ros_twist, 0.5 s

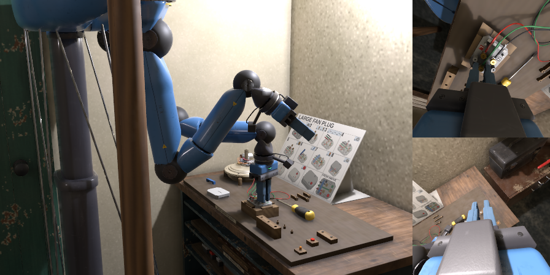R 463 -406 348, 70 -32 -64, -42 -91 0, 14. L 460 -177 84, 0 0 -100, 93 36 0, 15. Base. Camera -318 -1448 638, 40 89 -23, 91 -41 -2

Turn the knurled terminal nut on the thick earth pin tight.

right_twist: {linear: {x: 0.000, y: 0.000, z: 0.000}, angular: {x: 0.00, y: 0.00, z: 0.00}}
right_gripper: {position: 0.014}
left_twist: {linear: {x: 0.000, y: 0.000, z: 0.001}, angular: {x: 0.00, y: 0.00, z: -1.45}}
left_gripper: {position: 0.007}
cmd_vel: {linear: {x: 0.000, y: 0.000}, angular: {z: 0.000}}
